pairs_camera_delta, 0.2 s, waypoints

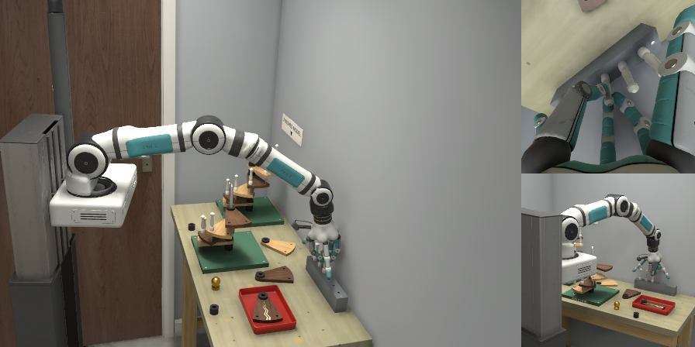R 223 287 1765, 12 90 43, 95 -23 21, 9, tips 0 -13 147, 110 -35 132, 8 10 147, -7 10 148, -109 -35 132. Base. Camera 1017, 7 -92 -38

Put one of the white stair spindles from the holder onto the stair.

position x=+1 y=+0 z=+0 rotation rx=+0.0 ry=+0.2 rz=+0.2 grip=+4 thumb thumb_x=+0 thumb_y=+27 thumb_z=-21 index index_x=-7 index_y=+2 index_z=+6 middle middle_x=-15 middle_y=-20 middle_z=-17 ring ring_x=+16 ring_y=-22 ring_z=-19 little little_x=+7 little_y=+2 little_z=+6 | base forward=+0 left=-1 turn_left=+0.0
